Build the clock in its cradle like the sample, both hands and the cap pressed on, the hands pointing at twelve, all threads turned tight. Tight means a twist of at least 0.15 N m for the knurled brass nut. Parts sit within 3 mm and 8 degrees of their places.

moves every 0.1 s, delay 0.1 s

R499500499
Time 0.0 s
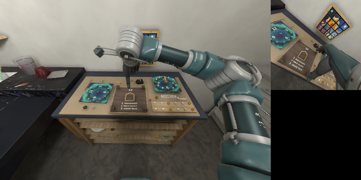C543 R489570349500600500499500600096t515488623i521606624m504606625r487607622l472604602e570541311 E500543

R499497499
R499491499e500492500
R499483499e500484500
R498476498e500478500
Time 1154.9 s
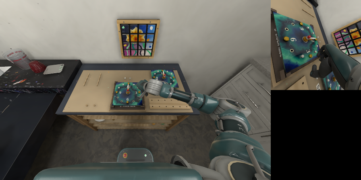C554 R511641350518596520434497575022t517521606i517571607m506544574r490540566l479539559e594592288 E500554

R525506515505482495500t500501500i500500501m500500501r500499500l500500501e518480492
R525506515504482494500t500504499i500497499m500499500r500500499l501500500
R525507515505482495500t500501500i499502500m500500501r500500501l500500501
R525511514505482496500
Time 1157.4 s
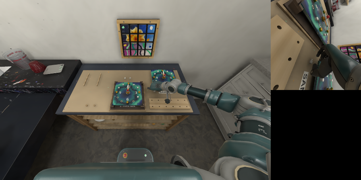C554 R537658365511588546403500523015t517526606i517568607m506544573r490540565l479539559e604579283 E500554

R503503497t501499501i500501501m500500501r500500501l500500501
R501504498
R499505498t500498501
R498505499
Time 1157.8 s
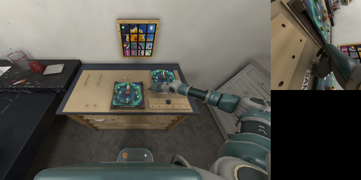C554 R538659365511588546403500523016t518525607i517569608m506544574r490540566l479539560e605579283 E500554

R499505499
R499504499
R499503499
R498502499
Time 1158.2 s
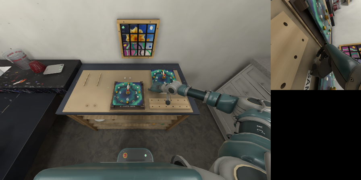C554 R538662365511588546403500523017t517525607i517569608m506544574r490540566l479539560e604581283 E500554

R498502498
R498502498
hold
R499501499
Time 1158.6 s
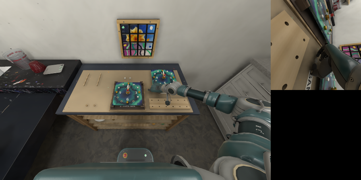C554 R538663365511588546403500523017t517525607i517569608m506544574r490540566l479539560e604581283 E500554

R499501499
R499502499
hold
R499499499
hold
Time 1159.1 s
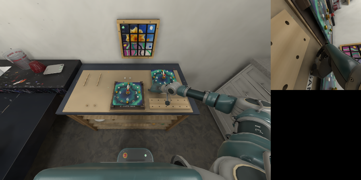C554 R538663365511588545403500523017t517525607i517569608m506544574r490540566l479539560e604581283 E500554

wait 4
R498500498501499500500
hold
R499500498
hold
hold
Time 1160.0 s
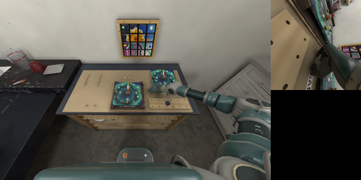C554 R538663365510588546403500522017t517525607i517569608m506544574r490540566l479539560e604581283 E500554

R499500499t500503500i500497500
Rt500505500i500495500
R499500499500499499500
Ri501495500
Ri501495500
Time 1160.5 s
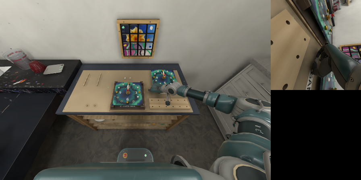C554 R538663365510588546402500522011t517529607i517566608m506544574r490540566l479539560e604581283 E500554

Rt500501500i501495500
Rt500502500i500495500
R499501499t500503500i500494500
Rt500500499i500498499
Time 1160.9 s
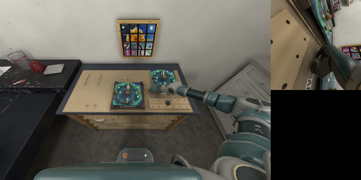C554 R538663365511588546402500522007t517530607i518562608m506544574r490540566l479539560e604581283 E500554

Rt501503498i501496498m500500498r500500498l500500498
Rt501504497i501496497m500500497r500500497l501500497
Rt501505498i501495498m500500497r500500497
Ri501494498m500500497r500500497l501501497
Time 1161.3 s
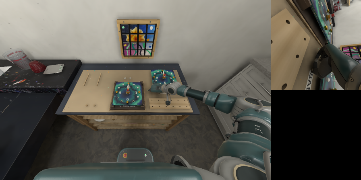C554 R538663365511588546402500522006t518531606i518561607m506544572r490540564l479539558e604581283 E500554

Rt500504499m500500497r500500497
Rm500500497r500500497l500500498
Rm500500497r500500497l500500498
hold
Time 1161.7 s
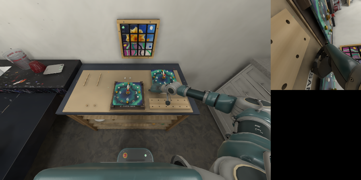C554 R538663365511588546402500522006t518532606i518561608m506544568r490540560l479540555e604581284 E500554

Rm500500497r500501497l500501498
hold
R499499498
R499497498m500501498r499501499l500501499
R499493499
R499489499t500502498i501496498r500502499
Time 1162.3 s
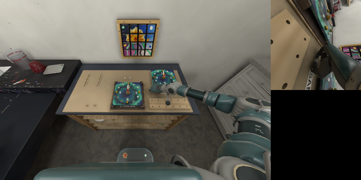C554 R538663365511588546402501522006t518532606i518561608m506544564r490541557l478541552e604581283 E500554

R498484499t499501499i500497499m500500502r500501501l500500501
R498482497m500499503r500500502l501499502
R498487492497500501500m500499503r500499503
R498495484493499502500m500500503l501499502
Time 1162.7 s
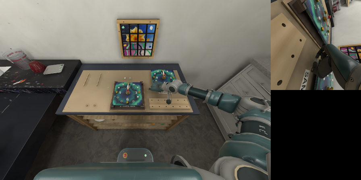C554 R538657364511588546402501522006t517532606i518561608m506544565r490542558l478541553e606578282 E500554

R497499477489499502500
R497499472487499502500
R497499467485498503500
R497499464484498504500
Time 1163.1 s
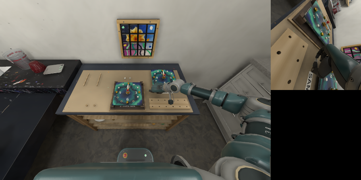C554 R538656356508594534402501520006t517532606i518561609m506544568r490541560l479540554e607577280 E500554

R497500465484498503500
R497501468485498503500
R497501474487499502500e503496497
R498500478490499502500
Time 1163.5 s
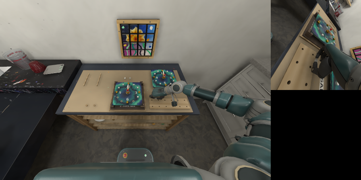C554 R537657342503599513402500517006t517532606i518561609m506544568r490541560l479540554e609576277 E500554

R498499484493499501500
R498500488495499501500
R498500493497500500500
hold
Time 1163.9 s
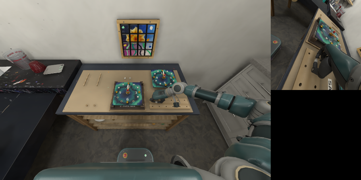C554 R536657334500600502401500516006t517532606i518561609m506544568r490541560l479540554e610575277 E500554

hold
R499499500500500500500
hold
hold
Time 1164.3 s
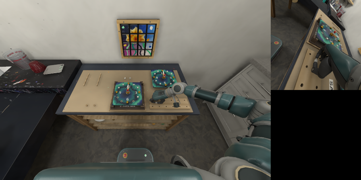C554 R536657334501600501401500517006t517532606i518561609m506544568r490541560l479540554e610575276 E500554

hold
R499501499
R499503499
R499505499
R499505499
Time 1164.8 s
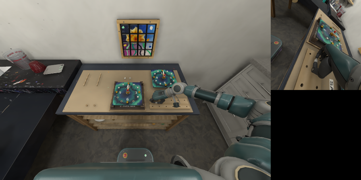C554 R536658334501600501401500516006t517532606i518561609m506544568r490541560l479540554e610575277 E500554

R499504499
R499504499i501496498r500500501
R499503499
R500502499
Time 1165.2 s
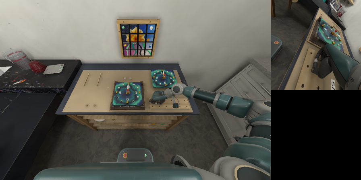C554 R536660334500600501401500516006t517532606i518561608m506544568r490541560l479540555e609577277 E500554

R500502499
hold
R499501499
R499501499
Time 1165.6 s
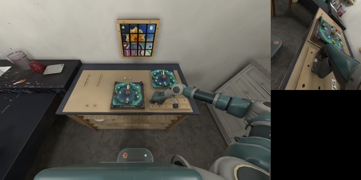C554 R536661334500600501401500517006t517532606i518561608m506544568r490541560l479540555e609577277 E500554

R499502499
R499499499
R499499499
hold
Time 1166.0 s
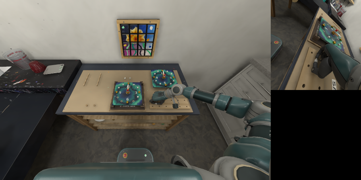C554 R536661334500600501401500517006t517532606i518561608m506544568r490541560l479540555e609577277 E500554

hold
hold
hold
Rt500501500
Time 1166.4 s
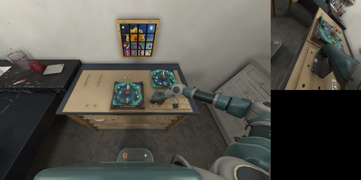C554 R536661334500600501401500516006t517532606i518561608m506544568r490541560l479540555e609577277 E500554

R499499499i500498499
Rt500500499i500501500
Rt500499500
R499499499t500498500i500501500
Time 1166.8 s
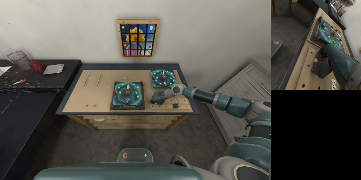C554 R536661334500600501401500516007t517531606i518563608m506544568r490541560l479540555e609577277 E500554

Rt500497501i500502500
Rt500496500i500503500
Rt499494500i499507500m500500503r500500502l500500502
Rm500499504
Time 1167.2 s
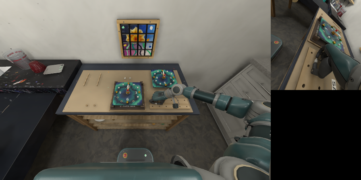C554 R536661334500600501401500516014t517526607i518567608m506544569r490541561l479540555e609577277 E500554

R499497499t500498500i499503499m500499505r500500502
R499495499r500500502l500500502
R499492499m500500502
R499489499r500500502
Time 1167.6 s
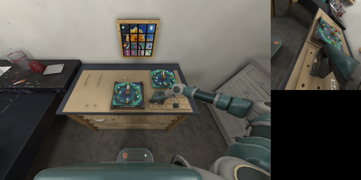C554 R536659334501600501401500516017t517524607i517570608m506543573r490541564l478540558e610576277 E500554

R498487499l500500501
R498487499
R499492499r500499501l500499501
R499496499
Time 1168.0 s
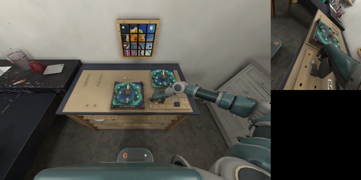C554 R536655334501600501401500516017t517524607i517570608m506543574r490541565l478540559e611574276 E500554

Rr500499501l501499501
hold
hold
R499500499500508500500t500502500i500499500
R500500499500517500500t500504499i500496499m500500498r500500498l500501498
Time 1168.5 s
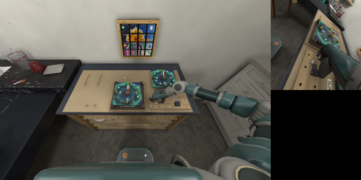C554 R536654334501600501401500517017t517524607i517570608m506543574r490540566l479539560e611574276 E500554

R501501498500526500500t500501500i500499500m500500501r499500500l500500499
R500501498500530500500m500500501r500500501
R499501498500532501500t500499500r500500501l500500501e506507484
R498500498500533501500e503519481
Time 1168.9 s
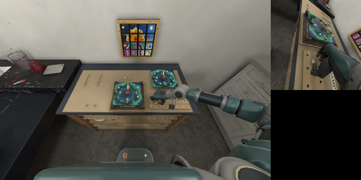C554 R537655334501600500414501552015t517526606i517568607m506543574r490540566l479539559e613573272 E500554

R500501498499535500500e501528478
R501501499500538499500e497531481
R501502500500541500500
R501501501501541500500
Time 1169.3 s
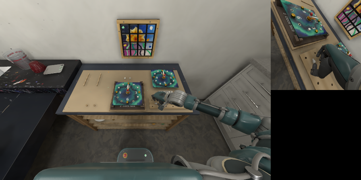C554 R537656333500600499451501587015t517526606i517568607m506543574r490540566l479539560e613583265 E500554

R500501501501537500500
R500501500500531499500
R500501499500524499500
R499500499500517500500
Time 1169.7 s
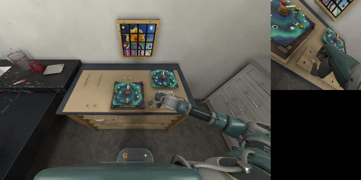C554 R538656334500600500501500600015t517525606i517568607m506543574r490540566l479539560e608595264 E500554

R499500498500511500500
R499500499
hold
hold
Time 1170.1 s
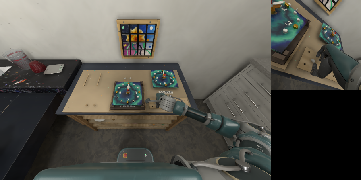C554 R538656334500600500511500599015t517525606i517568607m506543574r490540566l479539560e606597265 E500554

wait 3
R499502500500502500500t500503499i500497499m500500499r500500499l500500499
R499504500500503500500t500501500i500499500m500501500r500501500l501500500
R499505499t500502500i500498500m500500499r500500499
R500505499t500500501i500500501m500500501r500500501l500500501
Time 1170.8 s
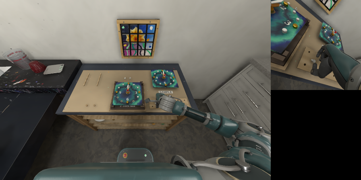C554 R538657334499600500514500599013t517527606i517567607m506544574r490540566l479539559e605598265 E500554

R500506499t500501500i500499500r499500500
R499505499r500500501
R499504499
R499503499
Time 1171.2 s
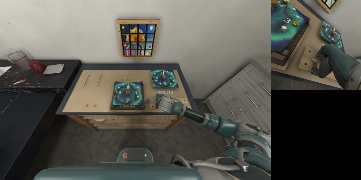C554 R538659334500600500514500599012t517528606i517566608m506543574r490540566l478539560e605599265 E500554

R499503499
R499502499r500500499
R499502499
R499502499
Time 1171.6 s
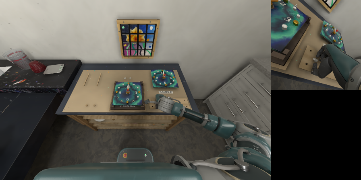C554 R538661334500600500513500599012t517528606i517566607m506543574r490540566l478539560e605599265 E500554

hold
R499501499
R499502499
R499499499i500500501
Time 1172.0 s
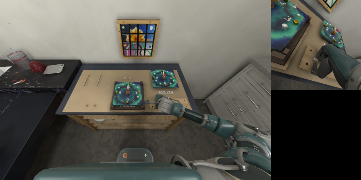C554 R538661334500600500514500599011t517528606i517566607m506543574r490540566l478539560e605600264 E500554

R499499499
hold
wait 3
R500500499500501499500t501501500i500499500
Rt501505500i501495500
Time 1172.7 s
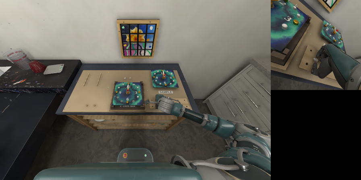C554 R538661334500600500514500599011t517528606i517566608m506543574r490540566l478539560e605600264 E500554

hold
Ri500495500
Ri500495500
Ri500495500
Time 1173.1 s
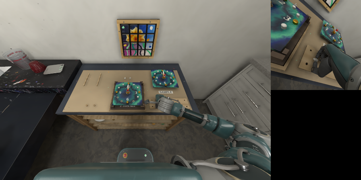C554 R538661334500600500514500599004t518533606i518561608m506543574r490540566l478539560e605600265 E500554

Rt500502500i501495500
Rt500499500i500499500
Rt500502498i500497498m500500498r500500499l500500498
Rt500506497i501495497m500500497r500500497l501500497
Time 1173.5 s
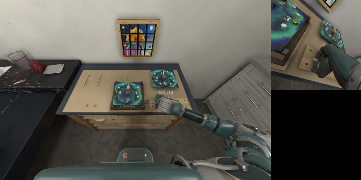C554 R538661334500600500514500599003t518533606i518558608m506543574r490540566l478539560e605600265 E500554

Ri501494497m500500497
Rt500507498i501493497m500500497r500500497l501501497
Rm500500497r500500497
Rt501507497m500500497r500500497l500500498
